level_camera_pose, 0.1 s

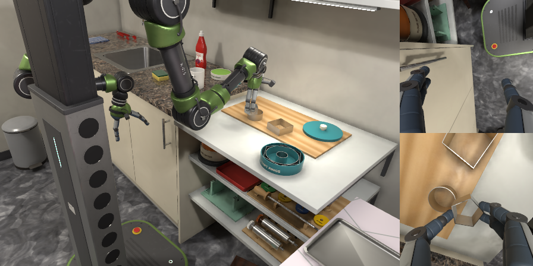R 236 566 1223, 0 100 1, -32 1 -95, 43, tips 0 -30 145, 12 31 146, -12 30 146. L -298 700 1225, 31 94 17, -82 35 -45, 126, tips 0 75 145, 12 -74 147, -12 -74 147. Base. Camera 1526, 1 50 86, 100 -2 0
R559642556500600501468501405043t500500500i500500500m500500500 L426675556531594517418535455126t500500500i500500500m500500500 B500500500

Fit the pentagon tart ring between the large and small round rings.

R564642537500600500462500407029t500511498i500492498m500492498
